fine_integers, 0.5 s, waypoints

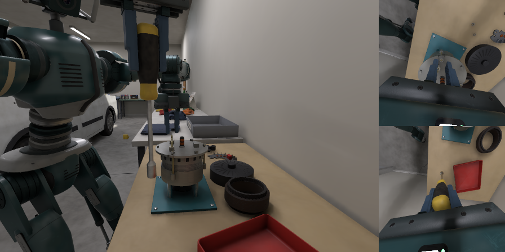R 469 -261 364, -1 1 -100, 76 66 0, 29. L 390 63 194, 1 0 -100, 87 49 1, 19. Base. Camera 595 -518 327, -24 95 -19, 97 24 0
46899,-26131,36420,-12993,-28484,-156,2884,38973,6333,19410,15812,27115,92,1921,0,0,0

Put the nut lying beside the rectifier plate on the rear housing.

46725,-24909,36625,-11736,-29023,-165,0,44135,13989,21605,9661,29902,101,3791,-15,14,2
